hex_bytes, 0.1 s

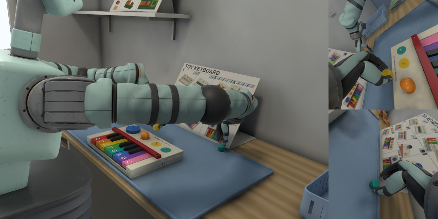R 233 425 944, 0 100 0, -17 0 98, 34, tips 13 16 104, 18 62 105, 3 63 105. L -12 376 954, 0 100 0, -94 0 34, 19, tips 12 -22 104, 18 -53 106, 4 -54 105. Base. Camera 474, 1 32 95, 100 -4 0

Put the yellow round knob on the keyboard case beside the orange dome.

80080080080080080095D8008008008008008008008008008CC7AF81F800800800F32800800800800800800800800800800800800
